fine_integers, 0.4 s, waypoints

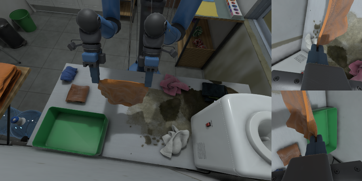R 560 -197 1074, 53 4 -85, 84 6 53, 3. L 543 29 1074, 53 3 -85, -84 -7 -53, 3. Base. Camera 823 6 1540, -45 -5 -89, -14 99 2
55999,-19704,107440,18383,19807,5720,318,54343,2921,107429,-19695,18240,-5327,338,0,0,0

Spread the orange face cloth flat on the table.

57225,-24500,106977,18741,19281,5665,0,56575,-1378,106950,-19273,18721,-5507,534,-1,-7,0
